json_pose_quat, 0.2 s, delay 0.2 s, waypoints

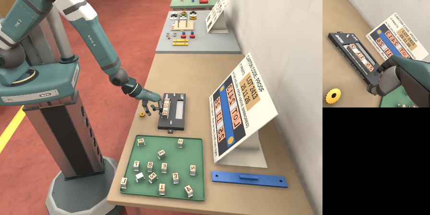R 181 529 64, 8 7 -99, 16 98 8, 19, tips 15 23 125, 15 71 125, 6 44 74. Base. Camera 885 461 671, -77 11 -63, 18 98 -5
{"arm": {"position": [0.181, 0.529, 0.064], "rotation": [0.037, 0.084, 0.995, 0.037], "gripper": 0.019, "thumb": [0.015, 0.023, 0.125], "index": [0.015, 0.071, 0.125], "middle": [0.006, 0.044, 0.074]}, "base": [0.000, 0.000, 0.000]}

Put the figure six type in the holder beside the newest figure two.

{"arm": {"position": [0.272, 0.471, 0.064], "rotation": [0.168, 0.012, 0.986, 0.015], "gripper": 0.020, "thumb": [0.015, 0.023, 0.124], "index": [0.015, 0.071, 0.126]}, "base": [-0.001, 0.000, 0.000]}
